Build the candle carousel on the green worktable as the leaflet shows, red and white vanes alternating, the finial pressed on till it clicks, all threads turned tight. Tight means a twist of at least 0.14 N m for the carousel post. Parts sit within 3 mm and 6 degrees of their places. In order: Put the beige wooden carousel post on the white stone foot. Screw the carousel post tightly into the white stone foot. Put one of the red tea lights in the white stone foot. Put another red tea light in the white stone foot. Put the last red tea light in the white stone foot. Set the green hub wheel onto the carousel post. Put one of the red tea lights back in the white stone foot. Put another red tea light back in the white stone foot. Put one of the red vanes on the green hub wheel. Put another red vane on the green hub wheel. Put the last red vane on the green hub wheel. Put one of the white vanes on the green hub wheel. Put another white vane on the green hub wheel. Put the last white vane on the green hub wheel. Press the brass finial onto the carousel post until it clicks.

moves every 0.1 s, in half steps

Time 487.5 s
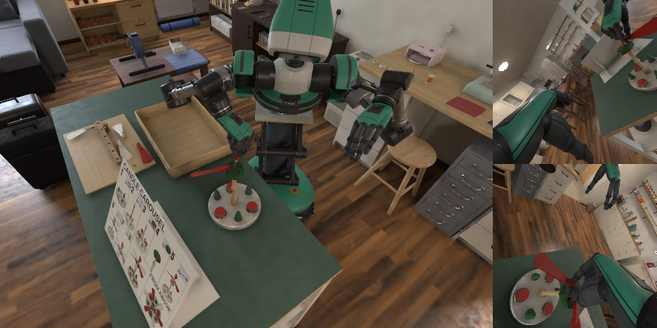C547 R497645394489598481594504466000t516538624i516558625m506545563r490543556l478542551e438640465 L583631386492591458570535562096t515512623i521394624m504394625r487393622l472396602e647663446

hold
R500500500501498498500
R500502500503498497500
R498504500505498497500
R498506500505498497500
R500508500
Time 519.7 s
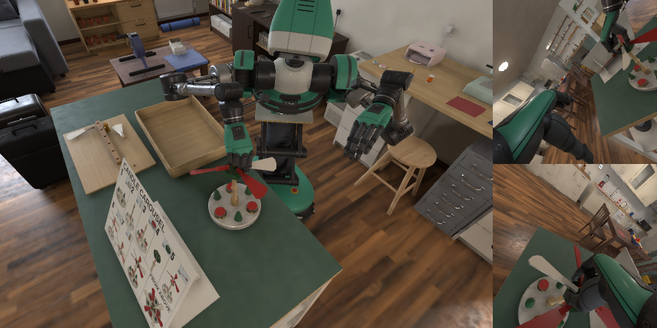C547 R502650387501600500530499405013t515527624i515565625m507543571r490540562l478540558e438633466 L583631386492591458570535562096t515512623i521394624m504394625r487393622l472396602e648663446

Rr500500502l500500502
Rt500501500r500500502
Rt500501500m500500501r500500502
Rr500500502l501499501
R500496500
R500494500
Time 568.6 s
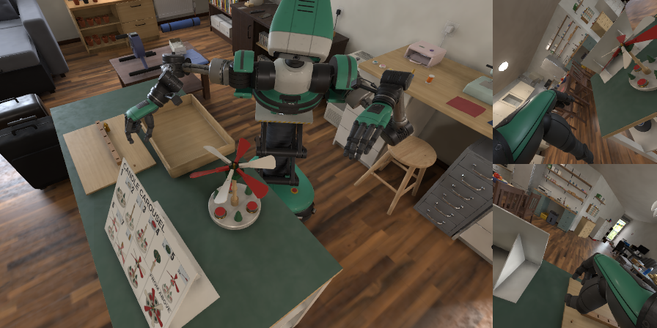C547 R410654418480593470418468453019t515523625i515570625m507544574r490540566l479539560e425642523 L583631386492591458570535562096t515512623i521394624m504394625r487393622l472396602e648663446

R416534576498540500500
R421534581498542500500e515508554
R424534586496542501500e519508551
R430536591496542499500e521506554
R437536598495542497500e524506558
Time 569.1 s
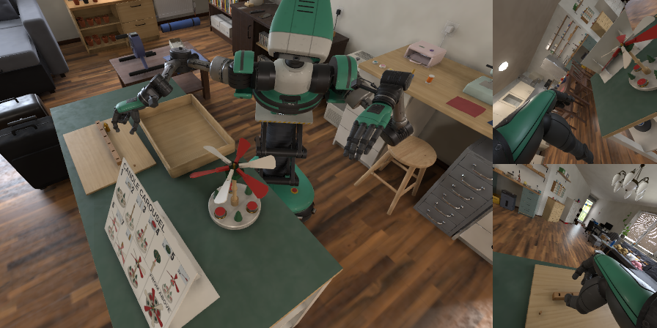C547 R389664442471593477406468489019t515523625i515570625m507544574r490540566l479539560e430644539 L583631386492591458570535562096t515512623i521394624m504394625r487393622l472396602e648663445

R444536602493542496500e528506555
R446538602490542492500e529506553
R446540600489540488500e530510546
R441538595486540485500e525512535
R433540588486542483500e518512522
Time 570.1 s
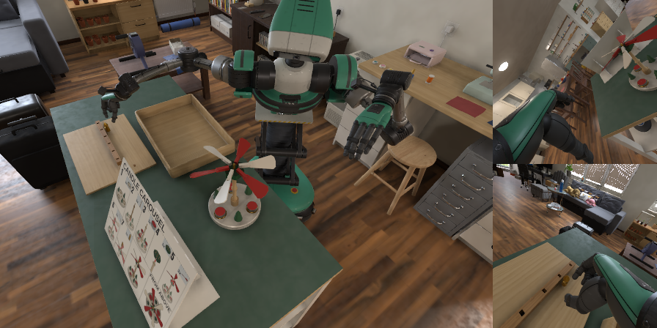C547 R352686487477594476421496561019t515523625i515570625m507544574r490540566l479539560e436649551 L583631386492591458570535562096t515512623i521394624m504394625r487393622l472396602e648662446

R451530526495518495500
R468524514497512497500
R484514504
R494508499
hold
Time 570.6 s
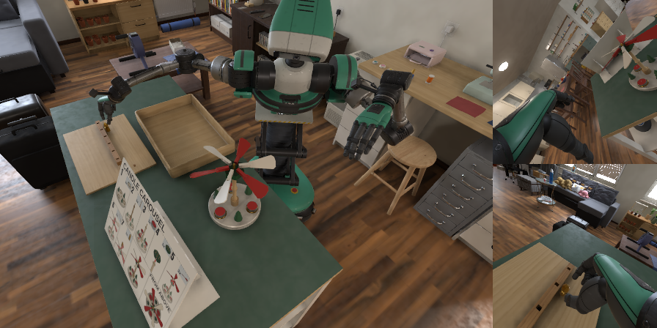C547 R345691490477594475425499567019t515523625i515570625m507544574r490540566l479539560e434649547 L583631386492591458570535562096t515512623i521394624m504394625r487393622l472396602e648662446

R500500498500500500500
hold
hold
hold
R500504498
R499512496
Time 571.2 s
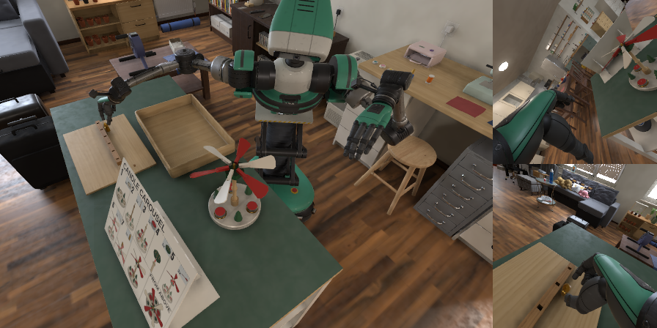C547 R345692489477594475425500567019t515523625i515570625m507544574r490540566l479539560e434649546 L583631386492591458570535562096t515512623i521394624m504394625r487393622l472396602e648662446

R497522495
R497526495
R497522495
R497514497
hold
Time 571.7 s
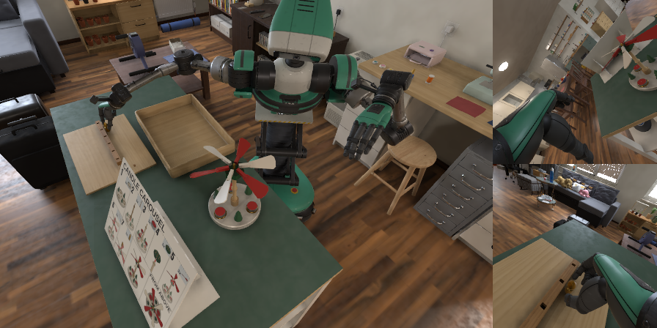C547 R344697488477594476426500567019t515523625i515570625m507544574r490540566l479539560e433649545 L583631386492591458570535562096t515512623i521394624m504394625r487393622l472396602e648662446

R500500500
Rt500505500i499497500e502510501
Rt500507500i499495500
Rt500507500i500495500
Rt500506500i501494500
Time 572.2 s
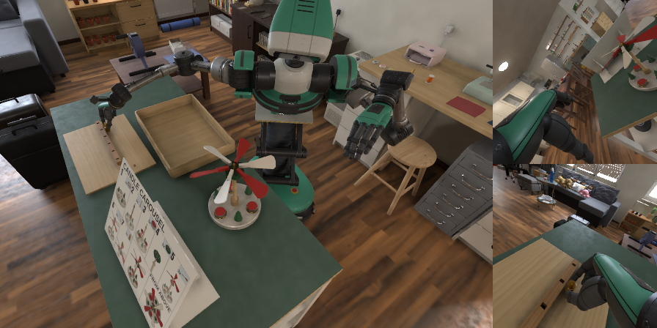C547 R344697488477594475425500567009t515530625i515565626m507544574r490540566l479539560e433651545 L583631386492591458570535562096t515512623i521394624m504394625r487393622l472396602e648663446

Rt500505500i501494500
Rt500505500i500494500
Rt501506498i501495498
Rt502517494i503484494m500500498r500500498l500501498
Rt503527489i505475489m500500497r500500497l500500497
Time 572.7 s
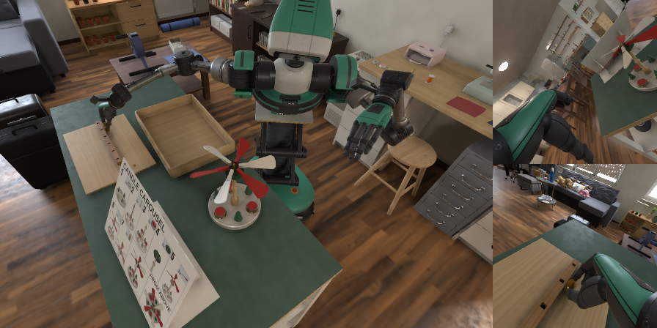C547 R344697488477594475425500567003t515534624i516560625m507544573r490540565l479539558e433650545 L583631386492591458570535562096t515512623i521394624m504394625r487393622l472396602e648663446

Rt503529487i505472487m500500497r500500497l501500497
Rt503529487i505472487m500500497r500500497l501501497
Rm500500497r500500497l501501498
Rt504529487i505471486m500500497r500500497l500500498
Rt505529486i505470485m500500497r500500497l500500498
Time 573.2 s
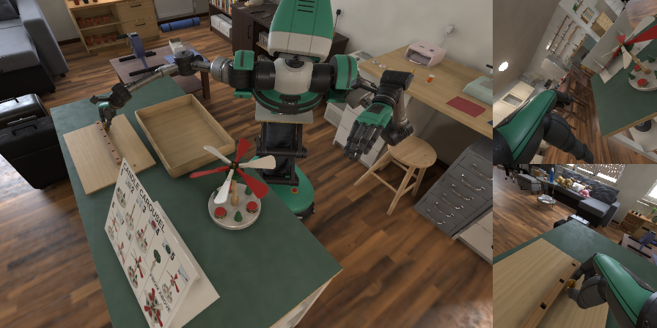C547 R344697488477594475425500567000t515536624i517559625m507544568r490540560l479540554e433650545 L583631386492591458570535562096t515512623i521394624m504394625r487393622l472396602e648663446

Rm500500497l500500498
Rm500500497r500501497l500501498
Rm500500497
hold
R502490500m500501498r499501499l500501499
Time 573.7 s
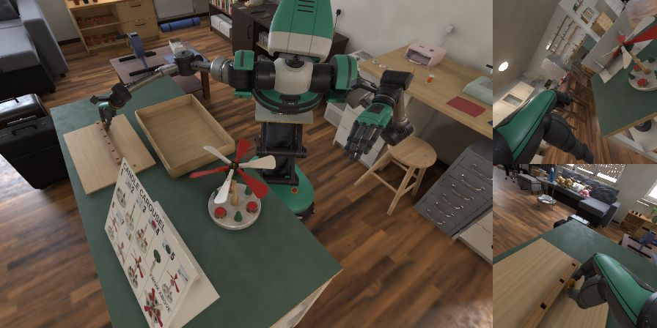C547 R344697488477594475425500567000t515536623i516559625m507544563r490541557l479541552e433650545 L583631386492591458570535562096t515512623i521394624m504394625r487393622l472396602e648663446

R504480499
R513470493500496502500
R525462484501492504500r500502499
R541454474503490505500
R555450464506486509500
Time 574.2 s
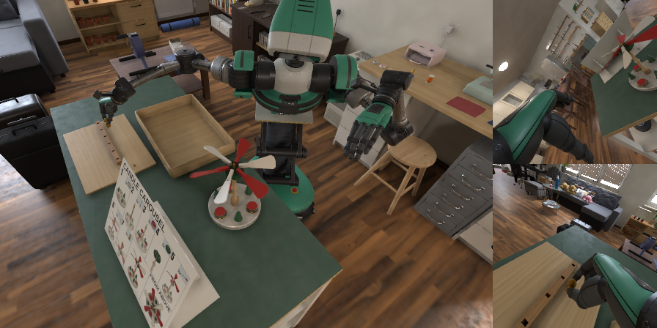C547 R351687483476594476421496562001t515536623i516559625m507545562r490543556l478542551e434649547 L583631386492591458570535562096t515512623i521394624m504394625r487393622l472396602e648663446

R569454454507480511500
R580460448507478511500
R585462442509478510500
R586464438509476510500e497498497
R581464435509476512500
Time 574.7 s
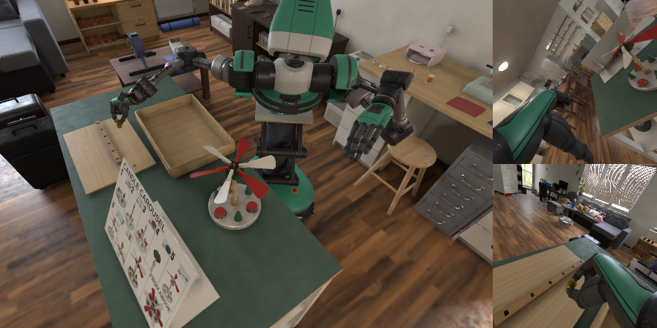C547 R373676468470593477412482543001t515536623i516559625m507545562r490543556l478542551e435647549 L583631386492591458570535562096t515512623i521394624m504394625r487393622l472396602e648662446

R576462430509476512500
R568464426509476510500
R563464421508474508500
R560464417508474506500
R560464416505474505500
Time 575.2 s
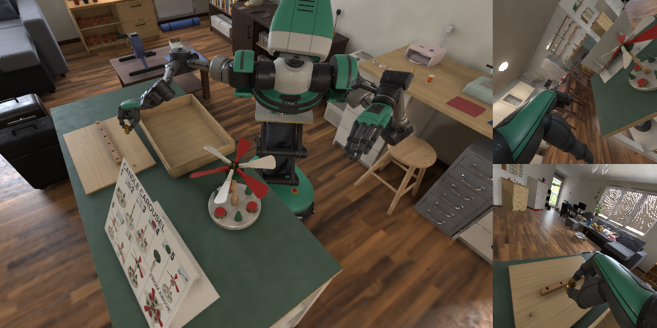C547 R391667447467592477406471520001t515536623i516559625m507545562r490543556l478542551e429644539 L583631386492591458570535562096t515512623i521394624m504394625r487393622l472396602e648662446

R560464417502474501500
R563464421502474500500
R568466424502474500500
R571466427502474500500
R574466433500474500500
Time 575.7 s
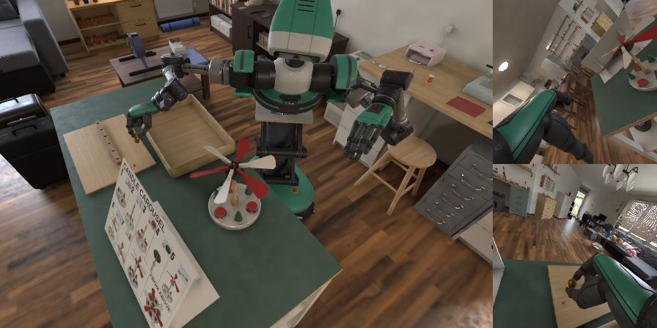C547 R409657426473592472404471496001t515536623i516559625m507545562r490543556l478542551e424642521 L583631386492591458570535562096t515512623i521394624m504394625r487393622l472396602e648662446

R579466436500474500500
R584466440500476500500
R585468444500474500500
R589468450500474498500
R590466455499472496500
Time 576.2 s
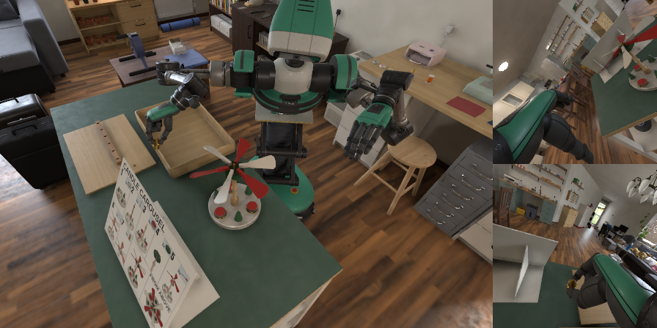C547 R433649410481592467408472473001t515536623i516559625m507545562r490543556l478542551e424640503 L583631386492591458570535562096t515512623i521394624m504394625r487393622l472396602e648662446

R591466461501470494500
R593464469500470492500e509484451
R595464477500470490500e510480456
R597464483501466487500e509480461
R595466483503466485500e511482460
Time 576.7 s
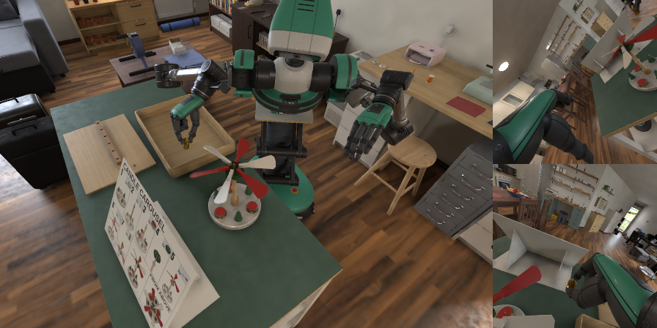C547 R459639402500594465418480447001t515536623i516559625m507545562r490543556l478542551e426636490 L583631386492591458570535562096t515512623i521394624m504394625r487393622l472396602e648662446

R592468480503466485500
R590472472503464485500
R589478466505464486500
R581484460505468486500
R573492453503470487500
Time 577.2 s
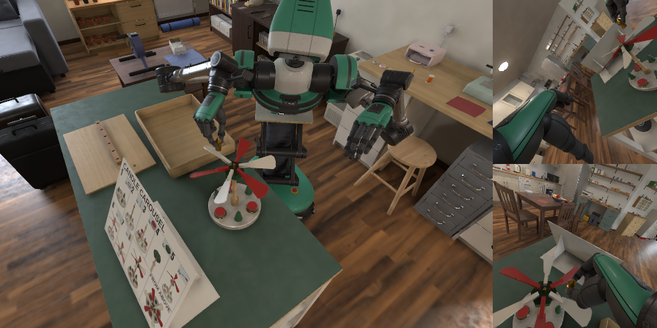C547 R484633393522593472437492423001t515536623i516559625m507545562r490543556l478542551e432632476 L583631386492591458570535562096t515512623i521394624m504394625r487393622l472396602e648662446

R559504457503474489500e519496467
R545514466502480493500
R528518479501488496500
R514520490501494496500
R505518497
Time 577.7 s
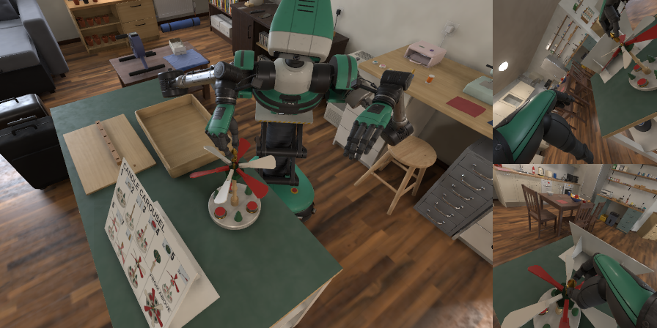C547 R494637387531593478448498415001t515536623i516559625m507545562r490543556l478542551e436632470 L583631386492591458570535562096t515512623i521394624m504394625r487393622l472396602e648663446

R500514500
hold
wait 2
R500500500
R500502500498500500500
R498504500
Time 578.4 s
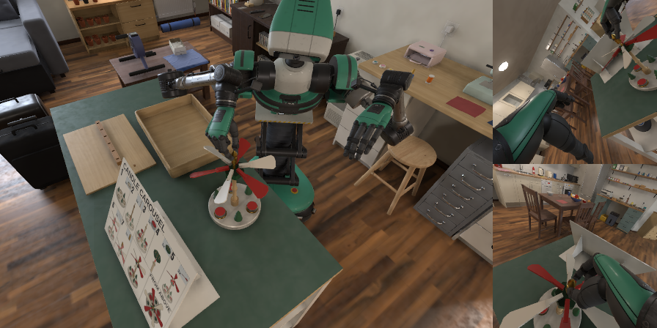C547 R494639387531592477447497415001t515536623i516559625m507545562r490543556l478542551e435633470 L583631386492591458570535562096t515512623i521394624m504394625r487393622l472396602e648663446

R498506500
R498508500
R500508500
R500508500498500500500
R500510500
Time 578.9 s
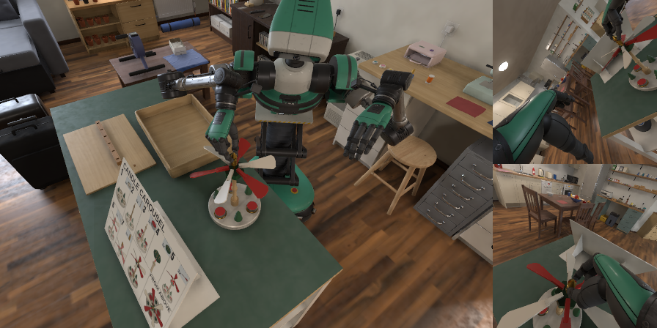C547 R493641386531592477447496415001t515536623i516559625m507545562r490543556l478542551e434634471 L583631386492591458570535562096t515512623i521394624m504394625r487393622l472396602e648663446

R498510500
R500510500
R500508502
R500506502
R500502500
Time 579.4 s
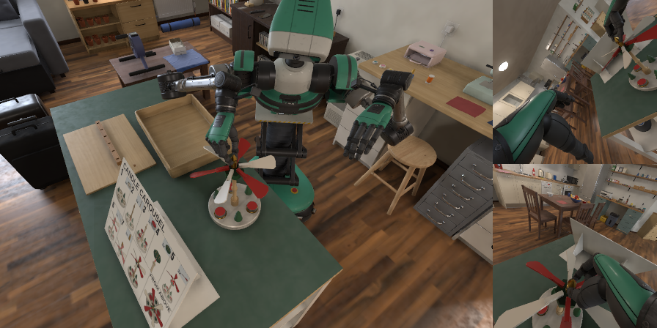C547 R493644387531592476447496415001t515536623i516559625m507545562r490543556l478542551e434635472 L583631386492591458570535562096t515512623i521394624m504394625r487393622l472396602e648662446

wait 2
R500504500
R500506500
R500510500
R500514500
R500516500502500500500
R500520498
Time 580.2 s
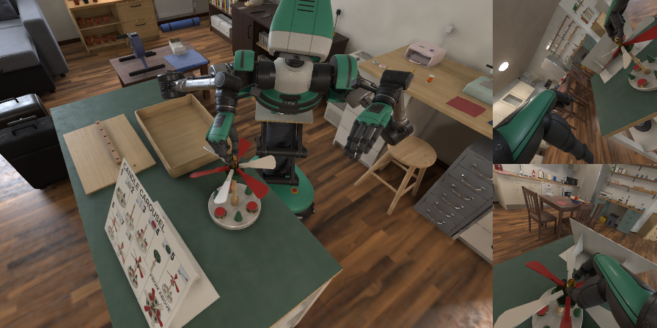C547 R493644387531592475447495415000t516537623i516559625m507545562r490543556l478542551e434636472 L583631386492590458570535562096t515512623i521394624m504394625r487393622l472396602e648663446

R500522498
R500522498
hold
hold
R501518498
R501514498
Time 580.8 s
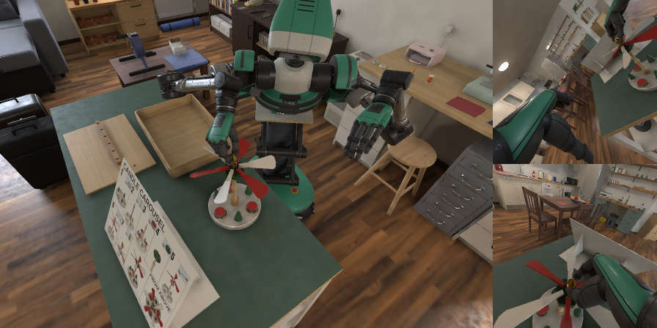C547 R493644387531592475447495415000t516537623i516559625m507545562r490543556l478542551e433636472 L583631386492590458570535562096t515512623i521394624m504394625r487393622l472396602e648663446

R500508498
R500502498
R500498498
R500494500
hold
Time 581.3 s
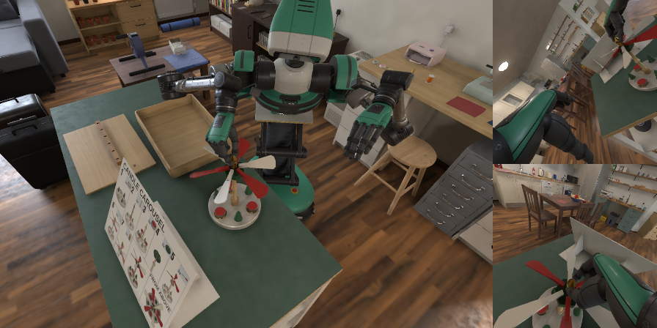C547 R493644387531592477447496415001t516536623i516559625m507545562r490543556l478542551e434636472 L583631386492591458570535562096t515512623i521394624m504394625r487393622l472396602e648663446

Rt503527488i505474488
Rt504530486i506471485
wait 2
R500498500
R500500500t502523490i504478490
Rt501508498i501492498
R500500500t500499500i499500500
Rt499499500i499501500
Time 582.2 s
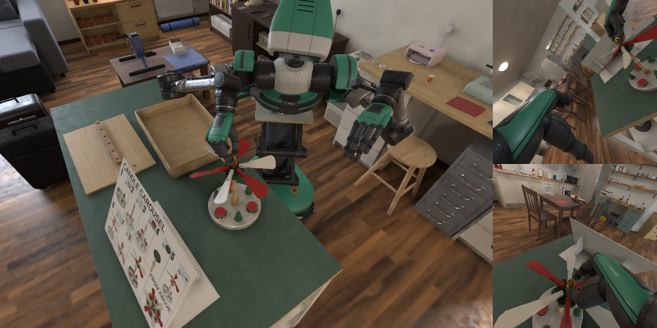C547 R493644387531592476447496415004t516534624i516560625m507545562r490543556l478542551e434636472 L583631386492591458570535562096t515512623i521394624m504394625r487393622l472396602e648662446

Rt500499500i500502500
Rt500499500i500502500
Rt500493500i499506500m500500502r500499501l500499501
Rt500487500i499512500r500499502
Rt500489500i500508500m500499507r500498506l501498505
Rt500495500i500503500m499500506r500499504l501499504
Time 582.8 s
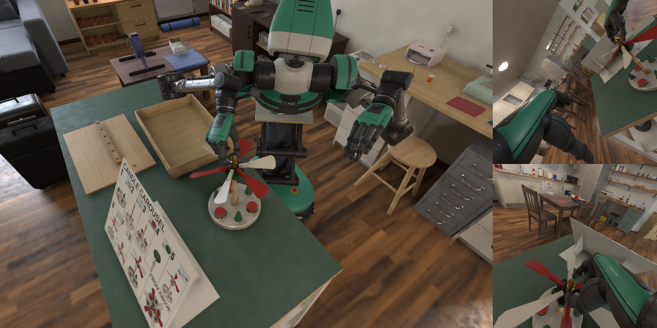C547 R493644386531592477447496415020t515523624i515571625m507545566r490541559l478540553e434636472 L583631386492591458570535562096t515512623i521394624m504394625r487393622l472396602e648663446

Rt500499500i500501500m499500506l501498504
R500490502t500498500i500503500m500499505r500500502l501499503
R500478502m500499504l500499502
R500466502m500500502r500500502l500500502e507480494
R501458506499500502500t500497500i500502500m500500501r500500502
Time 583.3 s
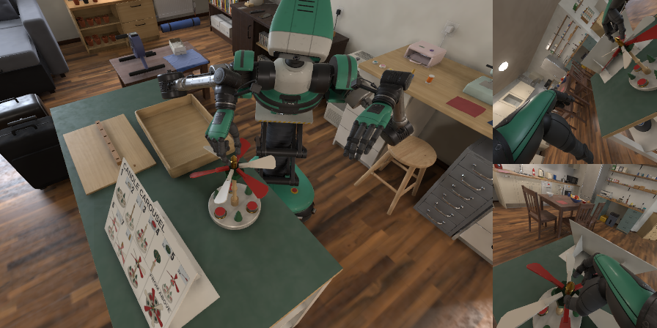C547 R493640387531592477447496415024t515520624i515574625m506544574r490541563l479538558e435634471 L583631386492591458570535562096t515512623i521394624m504394625r487393622l472396602e648663446

R503448520497502505500t500492500i500508500r500500502
R505442538496504509500t500490500i500509500r500500502l500501501
R506442560494506516500
R508446574491508521500i500503500r500499501
R508454576489510523500
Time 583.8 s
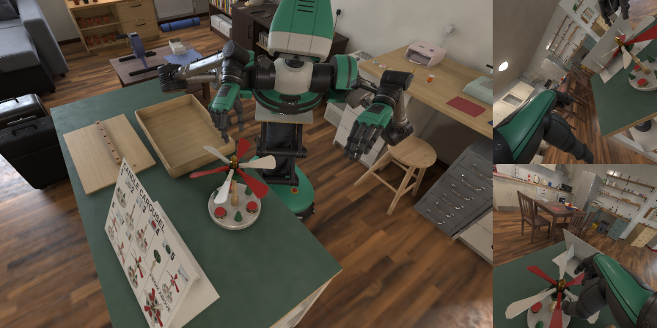C547 R494625399519594470445485418039t515510624i515584625m506543574r490541566l478539560e436627471 L583631386492591458570535562096t515512623i521394624m504394625r487393622l472396602e648663446

R507462570491510521500
R504474550496506515500e502472510
R503484530498504509500e502476510
R501492514499502504500e499488506
hold
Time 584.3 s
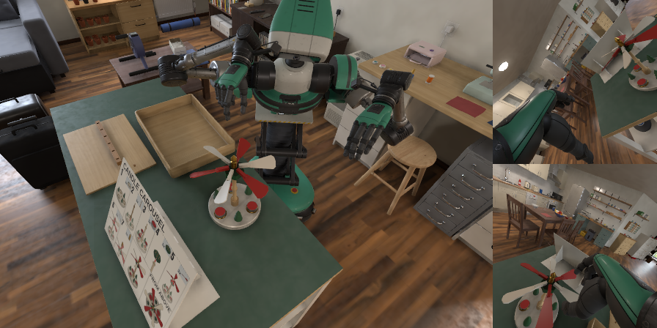C547 R495619410506593464443474422039t515509624i515584625m506543574r490540566l478539560e437621473 L583631386492591458570535562096t515512623i521394624m504394625r487393622l472396602e648663446

R500500500
hold
hold
hold
hold
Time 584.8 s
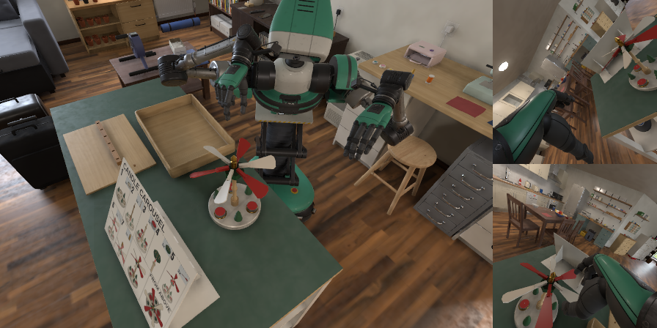C547 R495619410506593465443474422039t515509624i515584625m506543574r490540566l478539560e437621473 L583631386492591458570535562096t515512623i521394624m504394625r487393622l472396602e648663446

hold
hold
hold
hold
hold
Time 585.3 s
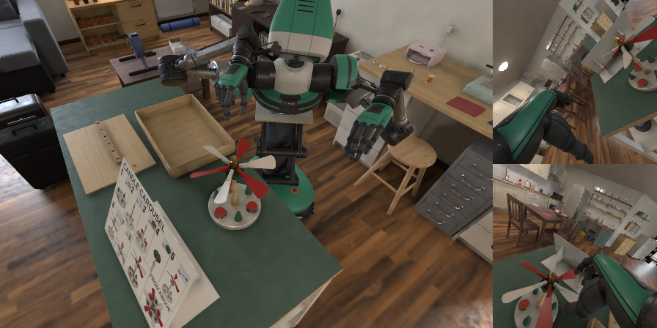C547 R495619410506593465443474422039t515509624i515584625m506543574r490540566l478539560e437621473 L583631386492591458570535562096t515512623i521394624m504394625r487393622l472396602e648663446

done
